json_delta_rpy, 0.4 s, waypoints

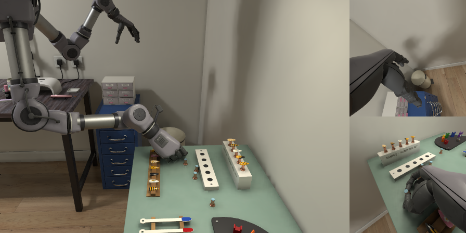R 462 -449 804, 56 22 -80, 20 -97 -13, 0, tips 15 35 108, 21 54 109, 5 43 68, -12 41 60, -27 39 55. L 523 215 1115, 0 0 -100, -100 0 0, 96, tips 15 12 123, 26 -105 124, 5 -106 125, -16 -106 122, -40 -102 103. Base. Camera 36 -1140 1331, 46 78 -42, 87 -50 2

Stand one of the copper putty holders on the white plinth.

{"right": {"position": {"x": -0.1, "y": 0.2, "z": -0.6}, "grip": 0.01, "thumb": {"thumb_x": 0.0, "thumb_y": -0.5, "thumb_z": 0.5}, "index": {"index_x": 0.0, "index_y": 1.1, "index_z": 0.1}, "middle": {"middle_x": 0.0, "middle_y": 0.0, "middle_z": 0.2}, "ring": {"ring_x": 0.2, "ring_y": -0.7, "ring_z": -0.3}, "little": {"little_x": 0.2, "little_y": 0.1, "little_z": -0.1}}, "left": {"position": {"x": -0.2, "y": 0.2, "z": 0.0}}, "base": {"forward": 0.0, "left": -0.1, "turn_left": 0.0}}
